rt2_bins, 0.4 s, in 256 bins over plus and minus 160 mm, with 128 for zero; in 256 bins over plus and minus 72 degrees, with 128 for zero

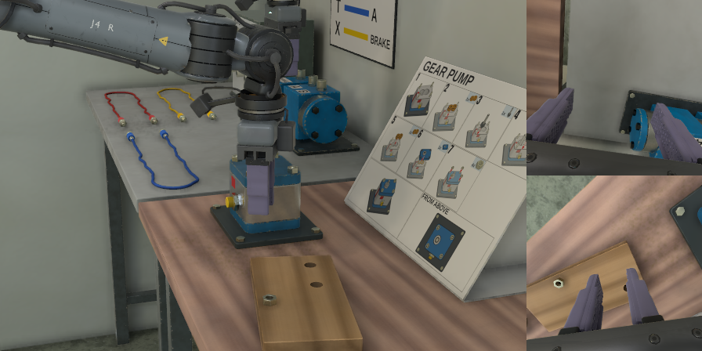R 271 -252 123, 0 0 -100, 45 89 0, 31. L 479 282 215, 0 0 -100, 0 100 0, 94. Base. Camera -37 -1259 500, 28 91 -31, 96 -29 0

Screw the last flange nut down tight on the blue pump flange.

0 119 87 114 128 128 213 171 128 128 128 128 128 128 0 128 128 128
